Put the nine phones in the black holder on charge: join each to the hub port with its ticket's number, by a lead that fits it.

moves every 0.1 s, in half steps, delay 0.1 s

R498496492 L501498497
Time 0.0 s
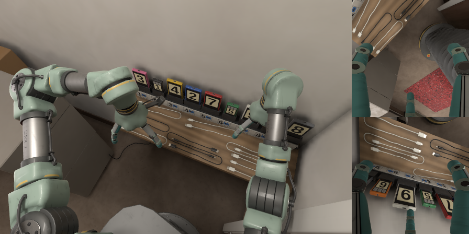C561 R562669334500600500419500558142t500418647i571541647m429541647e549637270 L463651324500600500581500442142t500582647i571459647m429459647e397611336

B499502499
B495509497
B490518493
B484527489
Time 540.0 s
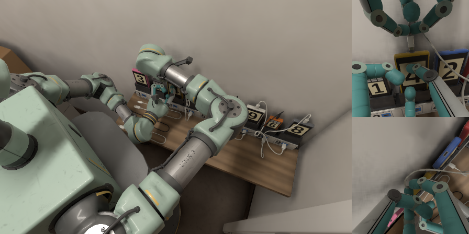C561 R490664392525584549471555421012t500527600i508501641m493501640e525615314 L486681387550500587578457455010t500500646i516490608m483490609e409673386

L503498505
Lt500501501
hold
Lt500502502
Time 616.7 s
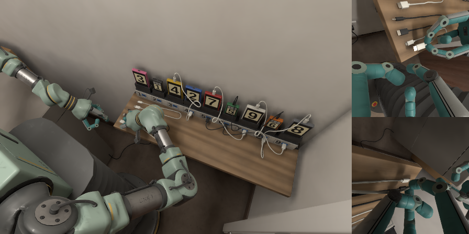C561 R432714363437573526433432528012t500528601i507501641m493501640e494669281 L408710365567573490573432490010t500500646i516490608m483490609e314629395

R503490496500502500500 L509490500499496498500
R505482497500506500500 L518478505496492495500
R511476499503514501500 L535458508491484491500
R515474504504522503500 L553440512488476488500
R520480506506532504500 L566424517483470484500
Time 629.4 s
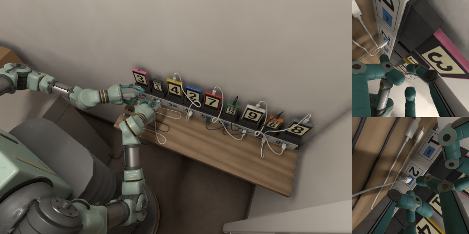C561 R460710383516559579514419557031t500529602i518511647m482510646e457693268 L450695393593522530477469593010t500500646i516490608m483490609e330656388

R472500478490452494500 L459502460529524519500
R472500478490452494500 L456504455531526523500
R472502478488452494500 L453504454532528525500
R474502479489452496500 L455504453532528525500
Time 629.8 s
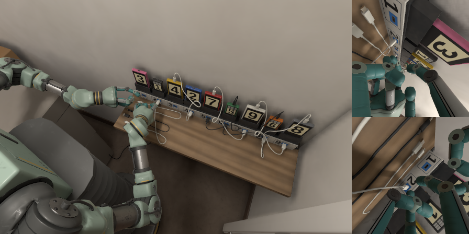C561 R455711380498563578495422563031t500528603i518511647m482510646e470690267 L443696387593528522493454588010t500500646i516490608m483490609e326649391

R474502479489452496500 L453504454534528524500
R474502479491452495500 L455504453534528524500e493448523
R473502480490452494500 L455504453534528524500e500448522
R473502480490452494500 L457506456532528525500e504448522
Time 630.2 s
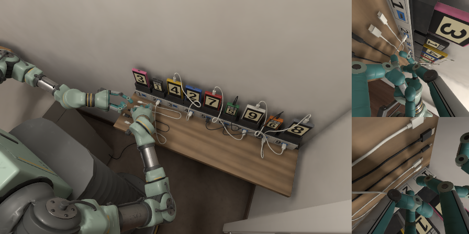C561 R450712377480568571476427563031t500529602i518511647m482510646e481684268 L436698379592537513514439578010t500500646i516490608m483490609e324641394

R473502480488452494500 L458510463532526525500e506450522
R472502478488452494500 L462514472532526525500e514454520
R472502478488452494500 L465520479531528523500e521454521
R471500481491452495500 L469522486531528523500e525456519
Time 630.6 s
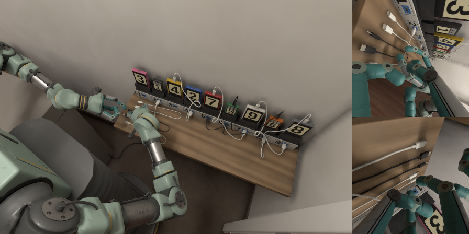C561 R445713373465573559457432559031t500528603i518511647m482510646e489677273 L429700373588548508533429562010t500500646i516490608m483490609e326634397

R471500481491452495500 L471524490532528525500e521462516
R471500481490452494500 L471524492532528525500e519472511
R471502481490452494500 L473526491532528525500e518478509
R471502481490452494500 L473526491534528524500e522480509
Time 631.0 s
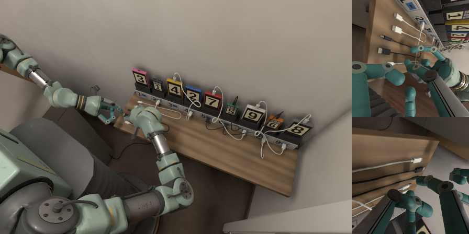C561 R440713370453577544440436548031t500529602i518511647m482510646e492672279 L424705372581558504551425542010t500500646i516490608m483490609e328629399

R472502483491454495500 L471526492534526524500e524482508
R475500485491462495500 L472524493531526523500e524482508
R481500487494470496500 L472524493531524523500e523488507
R488498493496482497500 L477520493525522519500e520490506
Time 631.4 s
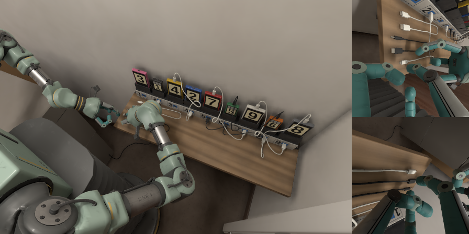C561 R435714367447580528428440535031t500528603i518511647m482510646e492669286 L419710371574567504565427520010t500500646i516490608m483490609e331626401

R495498494497490499500 L483514493520516515500e515496504
L490508494513512509500e510498502
L496504495507506505500e507500501
hold
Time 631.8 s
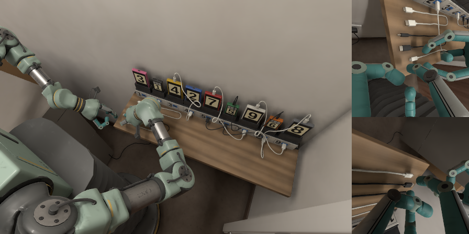C561 R434714366446581523426441532031t500529602i518511647m482510646e492668287 L417712370569572505572431506010t500500646i516490608m483490609e333626401

hold
hold
hold
R501502497 L505500496
R502510495 L511504495e508512498
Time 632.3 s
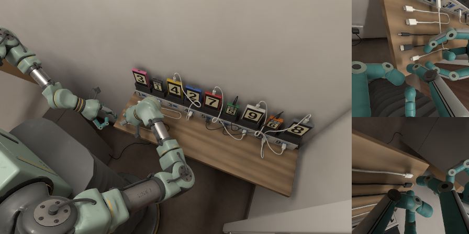C561 R434714366446581523426441532031t500529602i518511647m482510646e492668287 L417713371568573505573432505010t500500646i516490608m483490609e333626401

R505520493500502500500 L520510495e507522497
R507526492 L529516495500502500500e513532494
R505526493 L533520495e516536492
R504522494500502500500 L534522492e524532495
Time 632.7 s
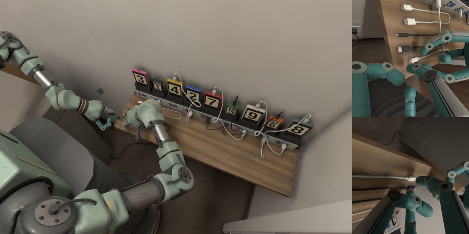C561 R435718366446581523426441532031t500528603i518511647m482510646e491670286 L420715370568573504573432505010t500500646i516490608m483490609e335630400

R501514497 L526522494501502502500e524526495
R501508497 L517520494e521518497
R499504498 L507516497
L500512500
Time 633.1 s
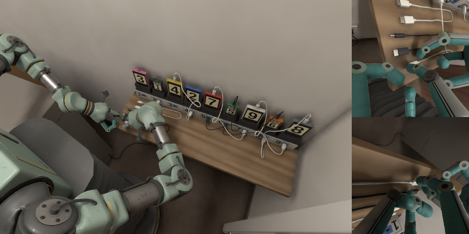C561 R435721366446581524426441533031t500529602i518511647m482510646e490671285 L424719369568573504573432504010t500500646i516490608m483490609e338634399

L496508500
L494506501
L496504500
hold
